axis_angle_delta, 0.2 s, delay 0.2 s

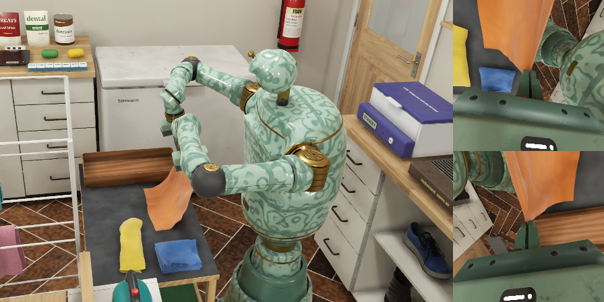R 341 -237 178, -17 0 -99, 99 1 -17, 2. L 341 -7 178, -17 0 -98, -98 -1 17, 2. Base. Camera 712 1371 1132, -28 -82 -50, -96 28 8

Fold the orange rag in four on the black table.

right position: -1.5 0.0 -1.9; rotation: -0.03 1.00 0.02 0.8; gripper: 0.0
left position: -1.5 0.0 -1.9; rotation: -0.36 0.88 -0.30 1.0; gripper: 0.0
base: 0.0 0.0 0.0
